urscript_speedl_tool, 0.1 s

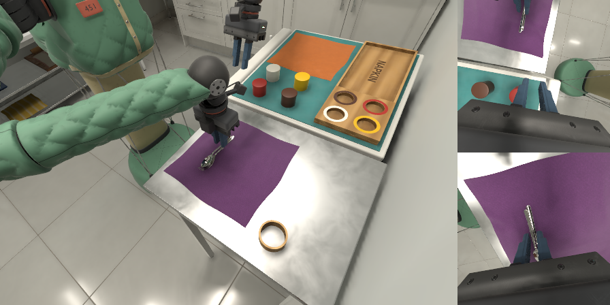R -74 494 415, -1 100 0, 80 1 -60, 14. L -5 389 624, -20 94 -27, -80 0 60, 22. Camera 532, -8 80 60, 99 10 0

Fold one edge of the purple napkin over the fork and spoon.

speedl(in_tool([-0.065, -0.045, -0.138, -0.01, 0.20, -0.01]), a=5) # right
rq_move(204) # right
speedl(in_tool([0.100, 0.005, 0.150, 0.00, 0.00, -0.01]), a=5) # left
rq_move(205) # left
